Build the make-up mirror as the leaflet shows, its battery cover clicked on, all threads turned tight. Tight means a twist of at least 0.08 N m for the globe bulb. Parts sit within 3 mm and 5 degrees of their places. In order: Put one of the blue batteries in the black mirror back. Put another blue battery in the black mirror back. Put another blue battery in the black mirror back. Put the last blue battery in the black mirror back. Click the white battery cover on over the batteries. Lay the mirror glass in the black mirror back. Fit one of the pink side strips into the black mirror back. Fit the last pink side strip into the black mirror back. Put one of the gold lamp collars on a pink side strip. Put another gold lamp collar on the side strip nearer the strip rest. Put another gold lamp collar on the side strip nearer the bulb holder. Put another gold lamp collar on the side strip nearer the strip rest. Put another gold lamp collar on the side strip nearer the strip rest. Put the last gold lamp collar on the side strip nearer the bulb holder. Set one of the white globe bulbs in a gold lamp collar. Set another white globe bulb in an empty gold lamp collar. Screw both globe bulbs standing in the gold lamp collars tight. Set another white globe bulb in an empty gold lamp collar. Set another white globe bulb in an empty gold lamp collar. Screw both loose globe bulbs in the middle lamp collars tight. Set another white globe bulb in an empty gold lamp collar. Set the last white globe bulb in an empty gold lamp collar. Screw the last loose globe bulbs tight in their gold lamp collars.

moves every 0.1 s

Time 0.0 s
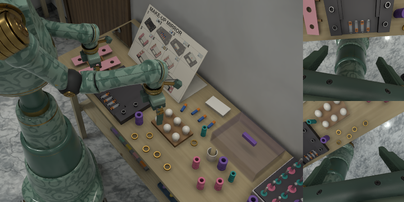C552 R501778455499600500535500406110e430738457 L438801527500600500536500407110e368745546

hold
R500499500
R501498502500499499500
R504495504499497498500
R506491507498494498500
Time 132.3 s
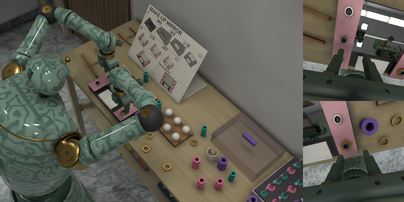C552 R468835500500600500561500420043e499763437 L450834551499600500561500421044e385769583

R509496451 L534499453
R508499450 L532499456500501499500
R509500450 L521499472
R508500454 L508500489
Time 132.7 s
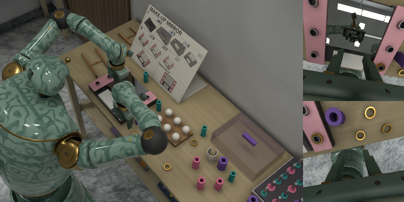C552 R473834478499600501561501420043e501764415 L462834534500600500560501420044e401767573

R504500471
R501500488
hold
hold
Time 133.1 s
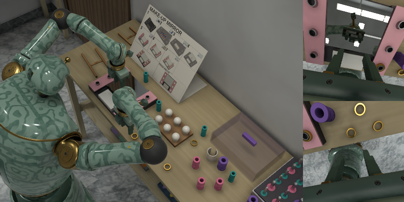C552 R473834473500600500561500420043e501766407 L462834535500600500560500420044e401767573

hold
B500496501
B499489504
L500499499 B498480508
R500500498 B497472511
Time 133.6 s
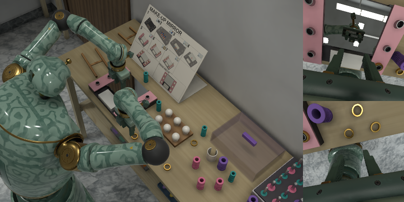C552 R475834471500600499561500421043e503766405 L463834533500600500561500421044e402767570

B496465513
B496459516
B496452518
B495447520
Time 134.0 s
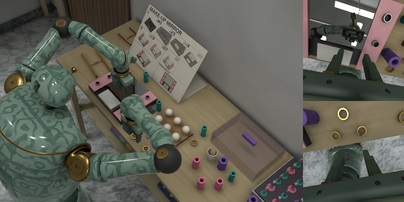C552 R483834461500600499565500424043e514766397 L468834522500600500564500423044e406767557

B494443522
B494440523
B495437524
B495436524
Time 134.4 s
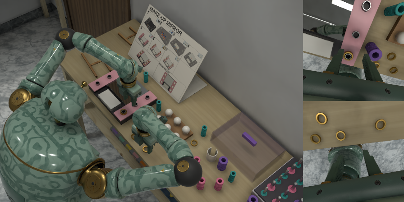C552 R493834450500600499569500428043e530766386 L475834510500600500569500427044e412767539

B495437524
B494439523
B494440523
B495444522
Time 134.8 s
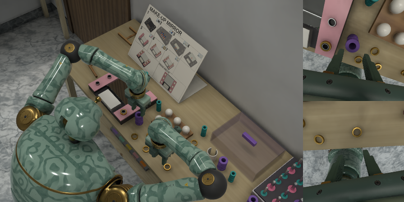C552 R509834435500600499574500433043e548766376 L486834494500600500574500433044e420767520

B496449520
B496455517
B496460515
B497468512
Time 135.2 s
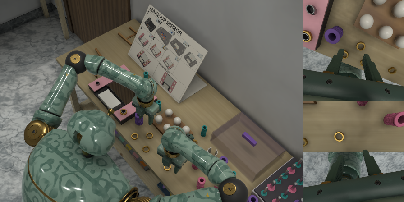C552 R520834426500600500578500437043e562766369 L494834483500600500577500437044e426767506

B497475510
B498483506
B499491503
hold
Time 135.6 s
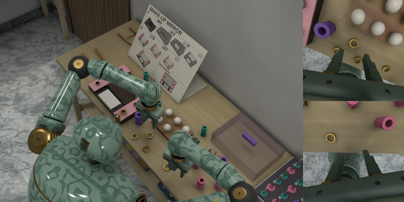C552 R525834422500600500579500439043e568766366 L498834479500600500579500438044e429767501

hold
hold
hold
R511499490
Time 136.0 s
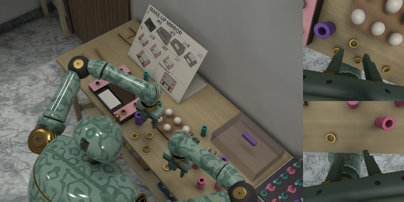C552 R524834422500600500579500439043e568766366 L498834479500600500579500438044e429767501

R520499483
R516499486
hold
R500500500
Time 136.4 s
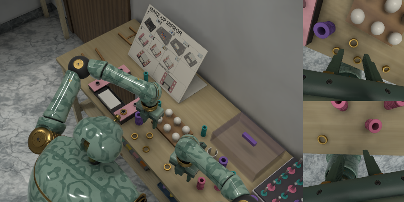C552 R530834418499600500579500439043e569769358 L498834479500600500579500438044e429767501

hold
L500503499
L500520498
L499538497
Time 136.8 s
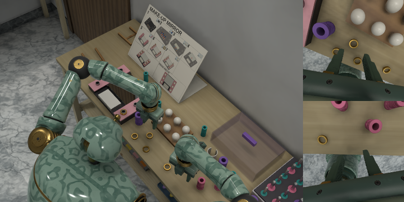C552 R530834418500600500579500439043e569769358 L498837479500600500579500438044e430769501

L499546498
L500542499
L500532499
L499520499
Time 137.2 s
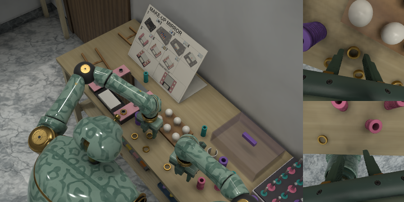C552 R530834418500600500579500439043e569769358 L498853479500600500579500438044e433779503

L499509500
hold
hold
L500499500500500500478
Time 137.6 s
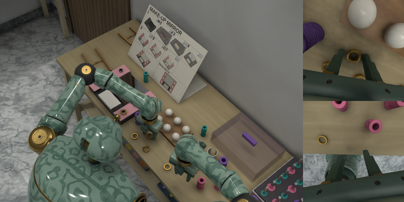C552 R530834418500600500579500439043e569769358 L498857479500600500579500438044e433780504

hold
hold
hold
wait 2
R491499513 L499487499
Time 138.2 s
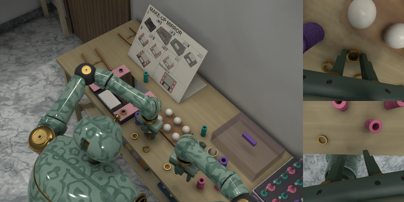C552 R530834418500600500579500439043e569769358 L498857479500600500579500438031e433780504

R482499526 L499472499
R477499534 L498458502
R477500534 L496452505
R477500534501500500500 L486457516499502499500
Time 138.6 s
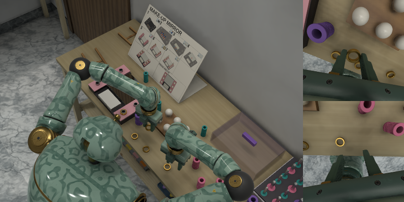C552 R521834432500600499579499439043e566764375 L497840480500600500578500438031e429771502

R478499531 L475471529498503498500
R485499521 L467486539497504498500
R494500508501501500500 L465495542497504498500
R500500500 L466499541497504498500
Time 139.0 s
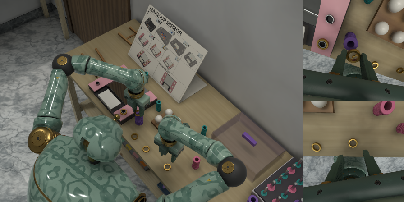C552 R516834439500600500579500438043e562763385 L483834496504600495575494434031e412771508

L465500542497504497500
L464500543497504497500
L464500543498504497500
L464500542498504498500
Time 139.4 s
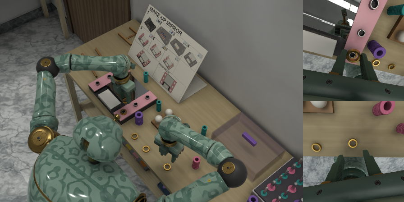C552 R516834439500600500579500438043e562763385 L469834514508599491570488430031e394778510

L464500542498504498500
L465499542497505497500
L465499542497505497500
L465499542498504497500
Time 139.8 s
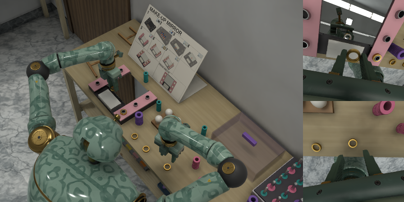C552 R516834439500600500579500438043e562763385 L454834532512598485565481426031e383783510

L465500542498504498500
L465502542497504497500
L466506541497504497500
L474516531499503498500
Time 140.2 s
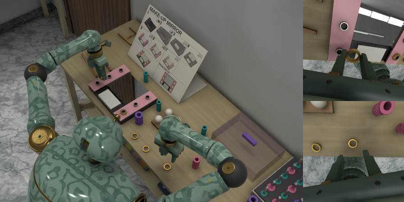C552 R516834439500600500579500438043e562763385 L440836549515597480559475424031e380787509

L484524519
L493518509
L498507503
hold
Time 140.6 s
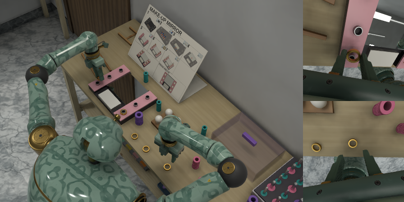C552 R516834439500600500579500438043e562763385 L437842553515597481559476423031e380790510

hold
hold
R499520501 L496502496
R499540502500499500500 L493504493
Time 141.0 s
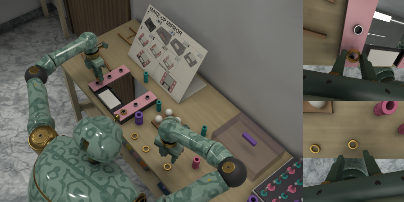C552 R516840439500600500579500438043e562764386 L437843552515597481559476423031e379791510

R499548501 L490506493499501500500
R499543500 L491506493
R499531499 L494506495
R500520499 L498505498
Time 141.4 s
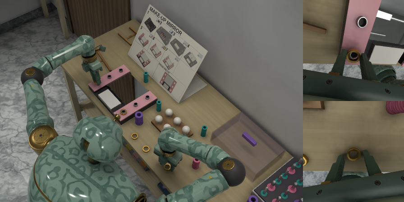C552 R516856439500600500579500439043e564775392 L434846550515597480558475423031e375792508

R500509500 L500503499
R500503500500500500479 L501501498
L502501497
L502501497
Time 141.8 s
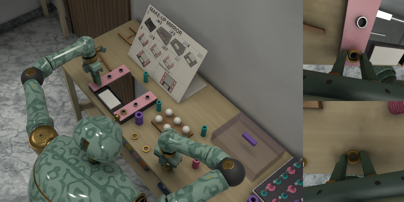C552 R516857440500600500579500439031e564776392 L434846549515597480558475423031e375792508

hold
L501499498501500501500
L501500498505500504500
L500501499510500508500e499492499
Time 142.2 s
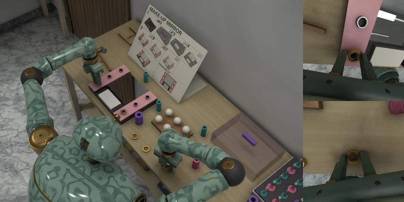C552 R516857440500600500579500439031e564776392 L434847549510598485559482422031e375792508

L500501499513500510500
L500500499513500509500
L500500500508500506500
hold
